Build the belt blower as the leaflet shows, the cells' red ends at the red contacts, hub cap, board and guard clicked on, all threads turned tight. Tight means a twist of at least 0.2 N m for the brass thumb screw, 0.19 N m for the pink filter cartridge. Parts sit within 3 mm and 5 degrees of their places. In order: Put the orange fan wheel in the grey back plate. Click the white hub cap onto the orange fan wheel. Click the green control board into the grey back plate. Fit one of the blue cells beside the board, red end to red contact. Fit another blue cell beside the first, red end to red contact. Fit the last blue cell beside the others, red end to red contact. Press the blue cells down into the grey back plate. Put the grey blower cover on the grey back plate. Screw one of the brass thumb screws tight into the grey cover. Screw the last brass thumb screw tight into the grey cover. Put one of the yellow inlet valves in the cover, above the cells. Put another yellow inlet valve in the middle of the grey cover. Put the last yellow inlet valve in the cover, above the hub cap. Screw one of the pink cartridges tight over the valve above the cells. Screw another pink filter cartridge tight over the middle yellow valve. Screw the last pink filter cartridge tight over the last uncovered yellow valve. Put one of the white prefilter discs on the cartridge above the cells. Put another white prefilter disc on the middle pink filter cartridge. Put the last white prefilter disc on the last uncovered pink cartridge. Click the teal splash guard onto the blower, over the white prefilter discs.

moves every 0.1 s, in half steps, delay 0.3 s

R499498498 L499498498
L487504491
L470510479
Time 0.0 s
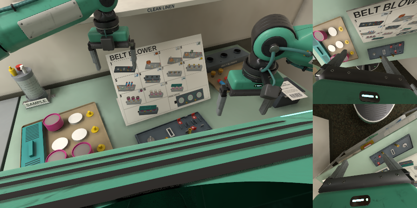C544 R555598338500600501400500499110e640556304 L462588382500600500600500500110e391546323

L448518468
L433526459
L418532451
L408536445e419526440
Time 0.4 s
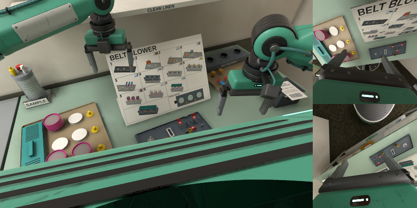C544 R555598339500600501400500499110e640556304 L458589380500600500600500500110e388547322

L403538443
L401540440
L401540440
L402538441
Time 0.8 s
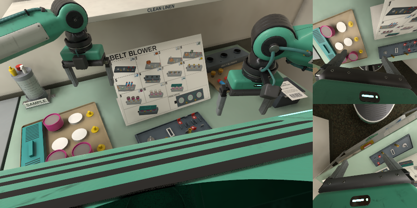C544 R555598339500600501400500499110e640556304 L441596369500600500600500500110e373552311

L406536444e441532417
L414534449
L430528457
L444524463
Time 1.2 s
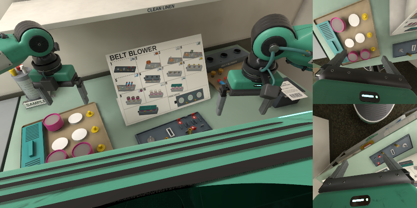C544 R555598339500600501400500499110e640556304 L420605357500600500600500500110e356561294

L463514476
hold
hold
hold
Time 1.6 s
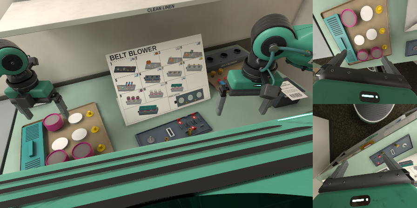C544 R555598338500600501400500499110e640556304 L407611349500600500600500500110e348567279

hold
hold
hold
L500496496
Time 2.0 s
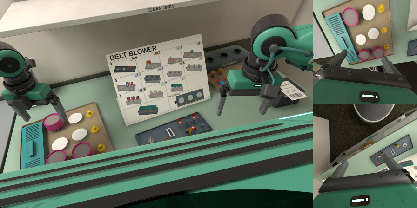C544 R555598339500600501400500499110e640556304 L405611348500600500600500500110e347568277

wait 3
B501497503
B503490510
L504498498 B506479520
B510468530
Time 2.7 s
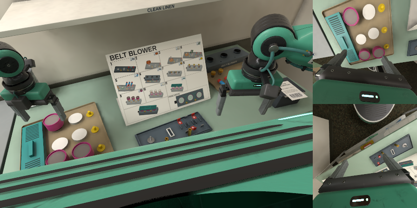C544 R555598338500600501400500499110e640556304 L405611348500600500600500500110e347568276

B514458539
B517451547
B519444554
B521441558
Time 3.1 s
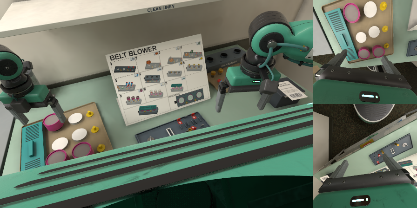C544 R556598343500600501400500494110e643556314 L406611344500600500600500506110e352568271

B522437562
B523435564
B523435563
B522438560
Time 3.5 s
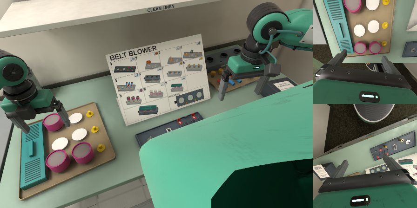C544 R560598359500600501402500479110e650556342 L412611337500600500598500521110e369568256

B520441558
B518447551
B515454544
B512463535
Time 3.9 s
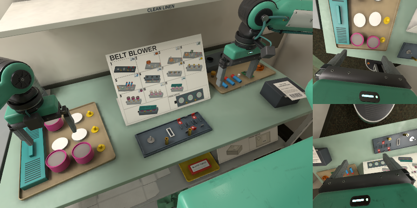C544 R562598378500600501408500462110e653556378 L419611329500600500592500538110e392568241

B509473527
B506483517
hold
hold
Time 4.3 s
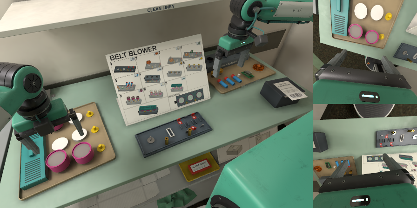C544 R561598390500600500413500451110e651556404 L426611325500600500587500549110e411568234

hold
hold
hold
hold
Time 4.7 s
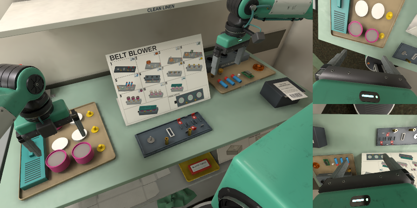C544 R560598394500600500415500447110e650556410 L427611324500600500585500553110e415568232

hold
hold
R510522506500504500460
R522544518500508500500
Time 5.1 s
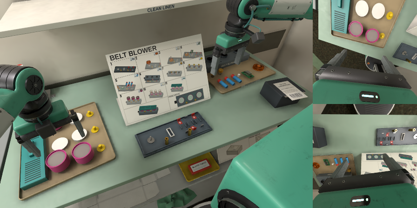C544 R560598394500600501415500447110e650556410 L427611323500600500585500553110e415568232

R542558540500514500500
R557560557500518500500
R573560571500526500500e572538474
R585556581500532500500
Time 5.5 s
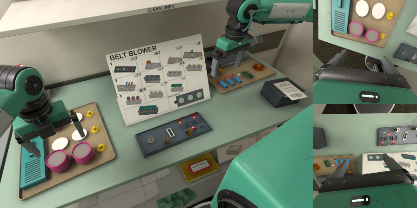C544 R561601395500600500414500449110e652558409 L427611323500600500585500553110e415568232

R590550587502536499500
R590546587502538499500
R591544589502542499500
R592540591502544499500
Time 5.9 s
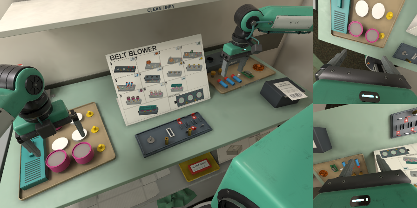C544 R575615410500600500406500466070e667567404 L427611323500600500585500553110e415568232

R592538591502544499500e540512469
R592536591502542499500
R592532591502542499500
R590530592500540500500
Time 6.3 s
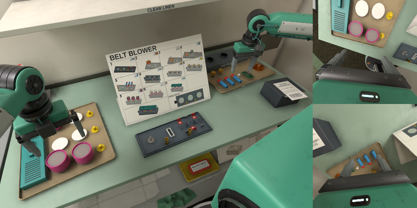C544 R594625429500600500400500495070e680574396 L427611323500600500585500553110e415568232

R590530592501538502500
R590530592502536499500
R587526586502532499500e491502509
R579522579502526499500e487498511
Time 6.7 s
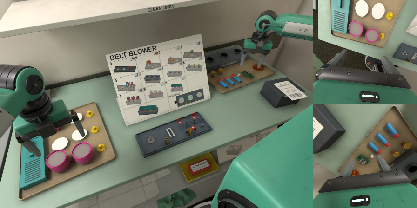C544 R613633449500600499403500525070e686576392 L427611323500600500585500553110e415568232

R563516565502518499500
R547514550502512499500
R523506529
hold
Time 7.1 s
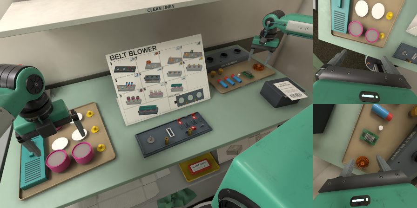C544 R631639467500600499412500547070e685577393 L427611323500600500585500553110e415568232

hold
hold
R499496498
hold
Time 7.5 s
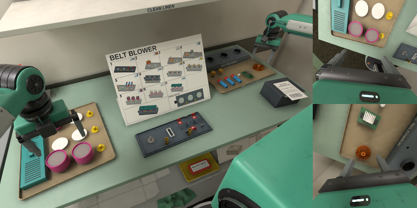C544 R638641475500600500414500552070e683578394 L427611323500600500585500553110e415568232

R499496498
R498494496
hold
hold
hold
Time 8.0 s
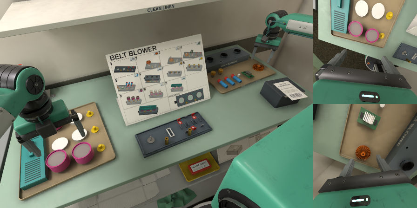C544 R638641475500600500414500552070e683578394 L427611323500600500585500553110e415568232

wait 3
R504514494500500500505
R505530491
R505540488
R505542491
R504536494
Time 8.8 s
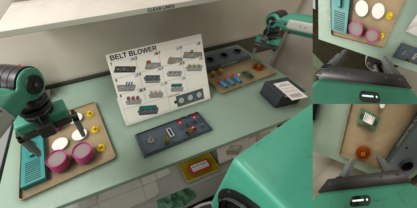C544 R637641474500600500414500552072e683578394 L427611323500600500585500553110e415568232

R501528497
R499514498
hold
hold
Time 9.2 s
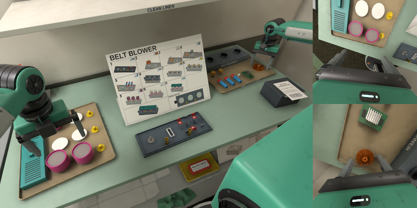C544 R638650473500600500414500552075e684580394 L427611323500600500585500553110e415568232

hold
R501496497500500500479
hold
hold
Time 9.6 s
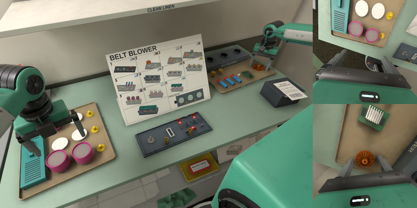C544 R638652473500600500414500552075e684580394 L427611323500600500585500553110e415568232

hold
R496486496
R488466488
R465454470502496499500
R437458449500492500500
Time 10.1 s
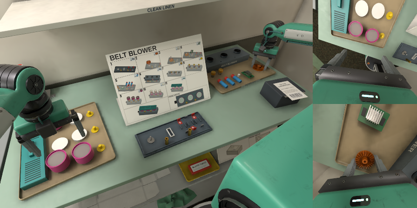C544 R638652473500600500414500551056e684580394 L427611323500600500585500553110e415568232

R415466432500488500500e499488498
R401474422500486500500e494488505
R393478414500484500500e487490511
R392484413498482501500
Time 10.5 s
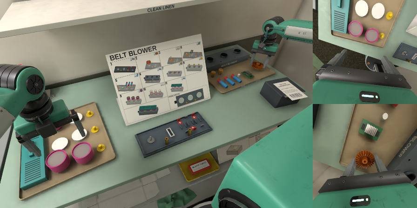C544 R633646469500600500413500550056e685579392 L427611323500600500585500553110e415568232

R392486413498480501500
R392488413498480501500
R390490412498478501500e453492536
R390492412498478501500e442488540
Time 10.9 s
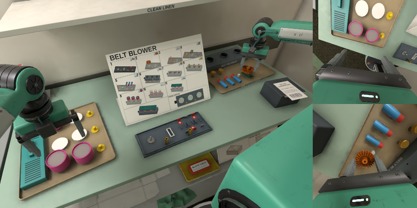C544 R610640450500600501408500539056e683577394 L427611323500600500585500553110e415568232

R392492413501478502500e434486542 Le499504503
R395492414500476500500
R392492413498476501500
R392498413498476501500
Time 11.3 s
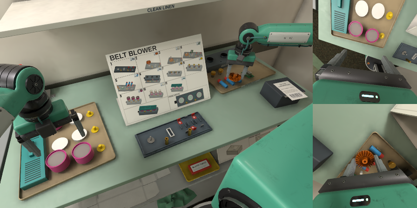C544 R587639432500600500403500524056e674575401 L427611323500600500585500553110e415568232

R391496411498476501500e392492542
R392496413501476502500e389488537
R395496414501476502500e381488530
R394498412498476501500
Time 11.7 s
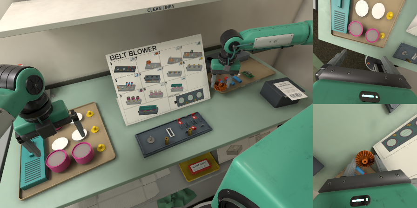C544 R565638414501600500400500507056e656574410 L427611323500600500585500553110e415568232

R393498414498476501500
R392498413499476503500
R392500413501478502500e362496497
R394500412500480500500
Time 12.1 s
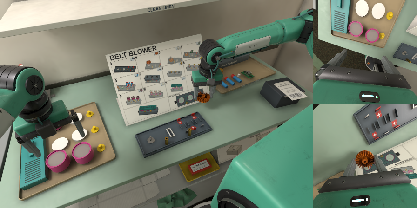C544 R542637396501600500401501490056e631571417 L427611323500600500585500553110e415568232

R394502412500482500500
R395504414499482503500
R399506416499484503500
R406506422499486503500
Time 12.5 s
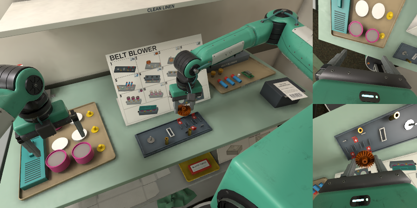C544 R519638378501600501404501474056e602571416 L427611323500600500585500553110e415568232

R420510432501490502500
R438516446501492502500
R462514468
R484506486
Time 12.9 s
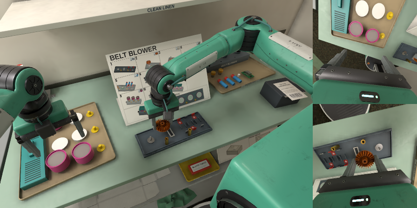C544 R500639362501600500407501464056e576573408 L427611323500600500585500553110e415568232

R499500498
hold
hold
hold
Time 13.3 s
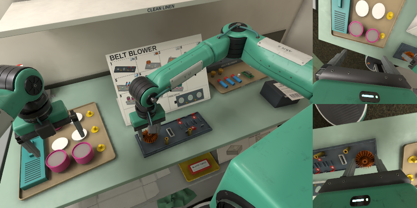C544 R488642352500600501409501459056e565575402 L427611323500600500585500553110e415568232

hold
R505500502
hold
hold
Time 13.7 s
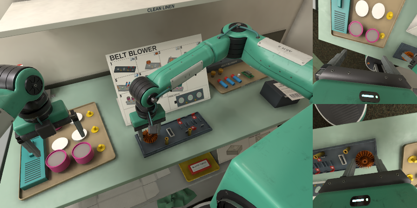C544 R488642352500600501409500459056e565575402 L427611323500600500585500553110e415568232

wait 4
R503498501
R504502504
R503506505
R504508503
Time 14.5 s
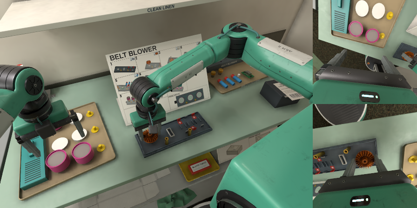C544 R488642353500600500409500459056e565576402 L427611323500600500585500553110e415568232

R503508501
R503510501
R502510499
R504510498
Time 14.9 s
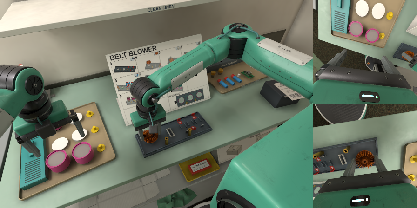C544 R488643353500600500409500459056e566576402 L427611323500600500585500553110e415568232

R504510498e500502500
R502510499e500502500
R502508499
R502508499
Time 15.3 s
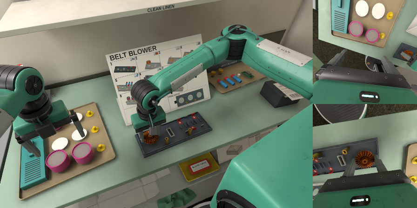C544 R489646353500600501409500459056e566578402 L427611323500600500585500553110e415568232

R502510499
R503510501
R504508500
hold
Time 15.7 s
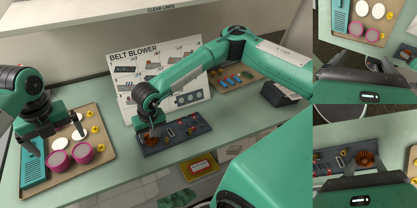C544 R489648353500600500409500459056e565578402 L427611323500600500585500553110e415568232

hold
R502500499
hold
R502500499498500501510
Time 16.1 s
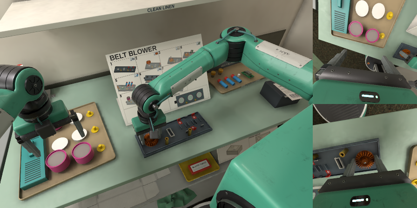C544 R489650354500600501409500459056e565579402 L427611323500600500585500553110e415568232

hold
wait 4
R504478500
R508460503
R526450521500504500500
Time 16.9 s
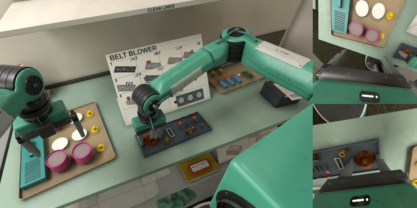C544 R489650354500600500409500459065e566579402 L427611323500600500585500553110e415568232

R549450541500510500500
R570454561500516500500
R586462576499520498500
R594468583499524498500
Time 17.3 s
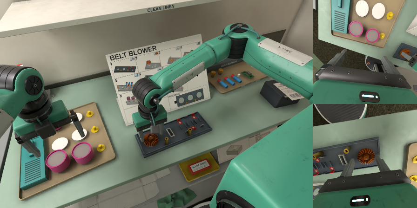C544 R491644355500600500408500460066e568576404 L427611323500600500585500553110e415568232

R596472582500526500500e614482533
R596476582502528499500e615484526
R598480586502532499500e618488518
R598484586499534498500e619496511
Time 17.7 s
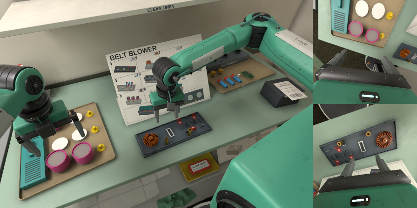C544 R507635370500600499404500474066e589571413 L427611323500600500585500553110e415568232

R599484587499534498500e624496503
R601486586502536499500e618498495
R601488586502536499500e613504489
R601490586500536500500e607506483
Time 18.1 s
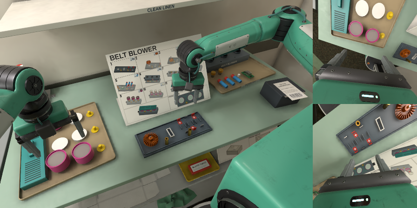C544 R524632385499600500400499493066e614569417 L427611323500600500585500553110e415568232

R601494586499536498500e605502477
R601496586501536497500
R598496586502536499500
R598500586502536499500
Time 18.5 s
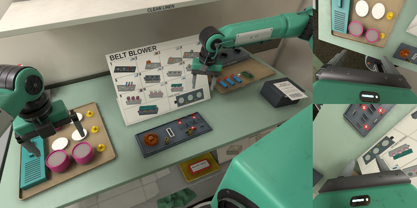C544 R547629406499600500402499522066e639569415 L427611323500600500585500553110e415568232

R601504586500536500500
R600508585499532498500
R597510584502530499500e553508472
R596518582502528499500e545504473
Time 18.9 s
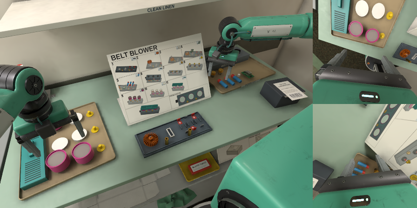C544 R565628422499600500410499543066e659571409 L427611323500600500585500553110e415568232

R596524582502528499500
R586532576502524499500
R574540564502518499500
R553548543502512499500
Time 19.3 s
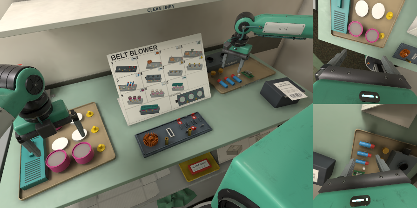C544 R586631440500600500423500563066e672573402 L427611323500600500585500553110e415568232

R533550526502510499500
R514532511
hold
R499498498500500500500
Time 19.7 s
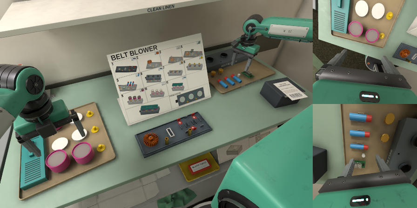C544 R604640456500600500434500575066e676576399 L427611323500600500585500553110e415568232

hold
hold
hold
R501498497
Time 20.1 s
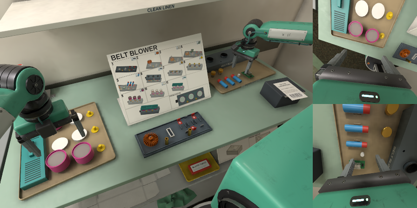C544 R605644458500600500436500577066e676578399 L427611323500600500585500553110e415568232

R500498496
hold
R498498496
hold
hold
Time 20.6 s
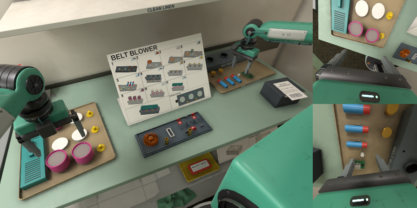C544 R605644458500600500436500577066e676578399 L427611323500600500585500553110e415568232

hold
R501498497500500500460
hold
hold
hold
